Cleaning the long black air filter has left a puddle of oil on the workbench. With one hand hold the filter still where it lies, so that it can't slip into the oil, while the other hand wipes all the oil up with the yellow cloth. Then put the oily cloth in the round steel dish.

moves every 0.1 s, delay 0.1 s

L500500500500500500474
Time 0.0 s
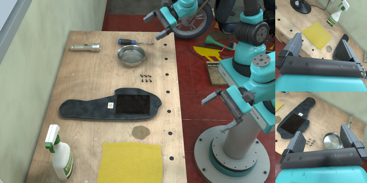C549 R514699519416541466451469581094 L558686386414536463452472583094

R499502497500500499500 L496503500500500499500
R497505493501501497500 L491508499501501497500
R493510486501501494500 L482515499501501494500
R490515480501502491500 L475521498502501491500
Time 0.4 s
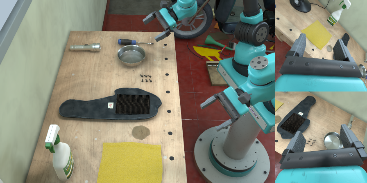C549 R513701517417544467451469582094 L555688386415539464452473583071

R488518476502502489500 L469527498503502489500
R488518474502501489500 L469527497502502489500
R487519474501501489500 L468528498502502488500
R487521473501502488500 L466530497503503487500
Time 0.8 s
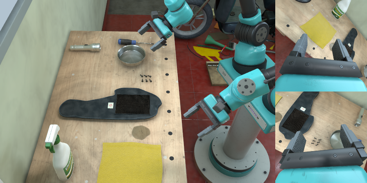C549 R508708506424558470449475582094 L542699385422553467450478584068

R486523471502502486500 L463532497503503487500
R486524471502502486500 L463534497503503487500
R486524471502503486500 L463534498503503486500
R486525471502503486500 L464535496503502486500
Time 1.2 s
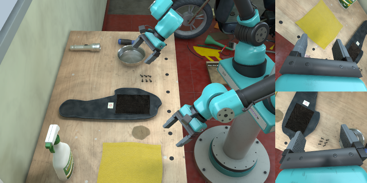C549 R501719492438574476448484584094 L524715384435571473449486585068

R486525472502502487500 L464535497503502487500
R486525473502502487500 L465535497503502487500
R486526473502502487500 L466534497502502487500
R486527474502502487500 L467535496502503487500
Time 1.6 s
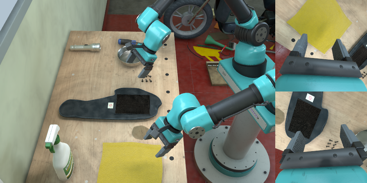C549 R495730480454586480449492586094 L509730382451584478449493586068

R486527475501503487500 L467536496503503487500
R487528478501503488500 L470537495503502488500
R487528482501502490500 L474534495502501490500
R490521487501501494500 L481526495501501494500
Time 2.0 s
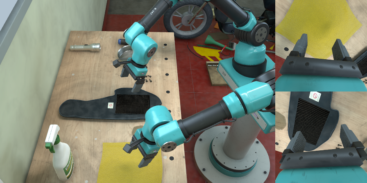C549 R489741472468593484451499587094 L497743381465592482451498587068

R494514493501500497500 L488518497500501497500
R498506497 L495508498
hold
hold
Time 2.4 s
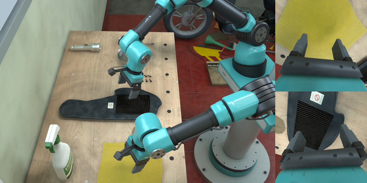C549 R487746469472595485451500587094 L493750379469593483452500588068

hold
R498507499 L498506499
R495514498 L496514498
R493523496 L493523497
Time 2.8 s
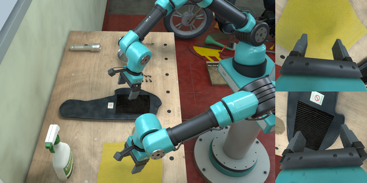C549 R486749468472595485451500587094 L492753379469593483452500588068

R493526496 L493526496
R495525497 L495525497
R497518499 L497518498
R499512499 L499513500
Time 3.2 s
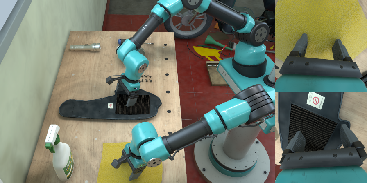C549 R484758467472595484451500587094 L489762378468593483452500588068

R499511500 L500511500
R499512500
hold
hold
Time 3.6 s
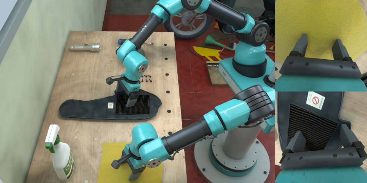C549 R484758467472595484451500587094 L489762378468593483452500588068

R499507500 L500506500500500500490
R499504500 L500502500500500500490
R499503500 L500501500500500500490
L499502500500500500490
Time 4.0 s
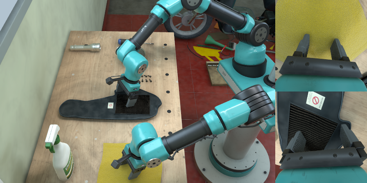C549 R484758467472595484451500587094 L489762378469593483452500588055

L500502500500500500490
L500502500500500500490
L500502500500500500490
L500502500500500500490
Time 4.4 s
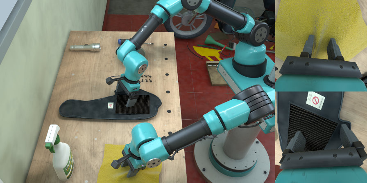C549 R484758467472595484451500587094 L489762378469593483452500588036

L500502500500500500490
L500502500500500500490
L500502500500500500490
L500502500500500500490
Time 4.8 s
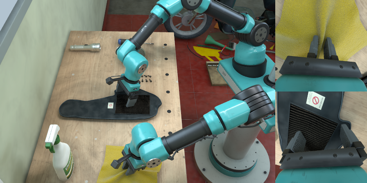C549 R484758467472595484451500587094 L489762378468593483452500588016

L500502500500500500492
hold
hold
L500502509500502500500
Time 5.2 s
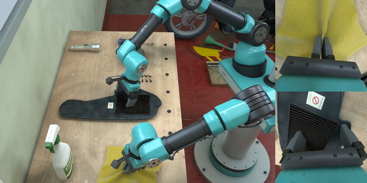C549 R484758467472595484451500587094 L489762378468593483452500588008

L500502520500504499500
L499502532500506499500
L499502540500508499500
L499502545501509499500
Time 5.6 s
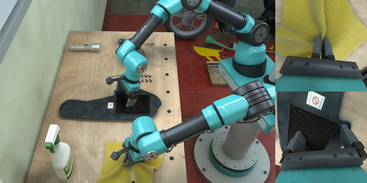C549 R484758467472595484451500587094 L489762387468594485458500591007

L499502547501509499500
L500502545501508499500
L501502545500508499500
L502502545500509498500
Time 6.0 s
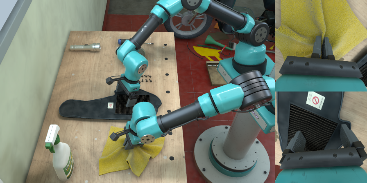C549 R484758467472595484451500587094 L489762409467594490471500596007

L504502545501509498500
L509502539501506499500
L516502532501504500500
L523502520
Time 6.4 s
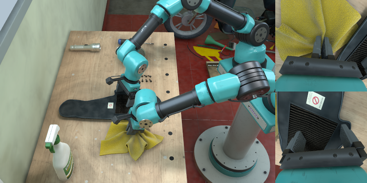C549 R484758467472595484451500587094 L492762424468594493480500598007

L527501508
L526501494500500499500
L520501485
L503501481
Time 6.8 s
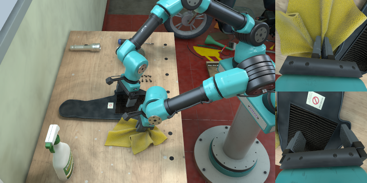C549 R484758467472595484451500587094 L503762424468595494480500598007

L487502483
L477502491
L473501501
L479501513
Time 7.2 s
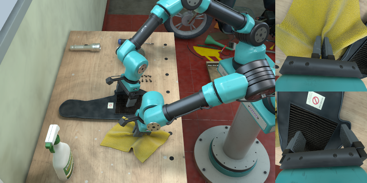C549 R484758467472595484451500587094 L496762419469595494481500598007

L490501520
L506501519
L520501513
L527501504
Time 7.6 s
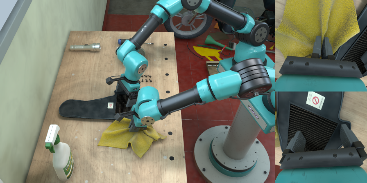C549 R484758467472595484451500587094 L496762427468595494481500598007

L526498493
L519488484
L510474481
L502459483
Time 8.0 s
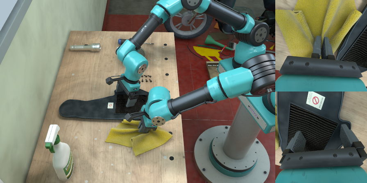C549 R484758467472595484451500587094 L504759422468595494481500598007

L498450488
L496446492
L495446494500500500495
L495445496
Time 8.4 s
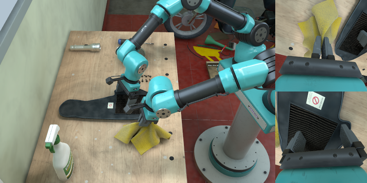C549 R484758467472595484451500587094 L504737417468595494481500598007

L497447498
L498456499500501500500
L499470500
L499485500
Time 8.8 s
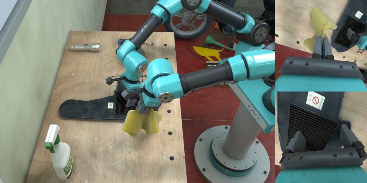C549 R484758467472595484451500587094 L503717416468595494481500598005

L499494500
hold
hold
hold
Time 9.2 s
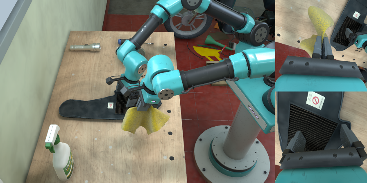C549 R484758467472595484451500587094 L502714417468595494481500598005

hold
hold
hold
hold
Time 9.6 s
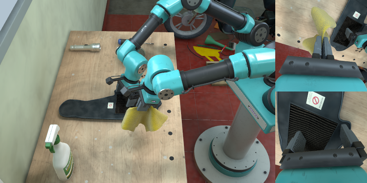C549 R484758467472595484451500587094 L502714417468595494481500598005

hold
hold
hold
hold
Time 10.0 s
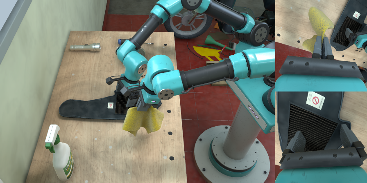C549 R484758467472595484451500587094 L502714417468595494481500598005

hold
hold
hold
hold
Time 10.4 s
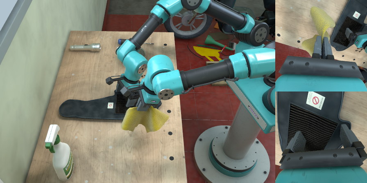C549 R484758467472595484451500587094 L502714417468595494481500598005

hold
hold
hold
hold
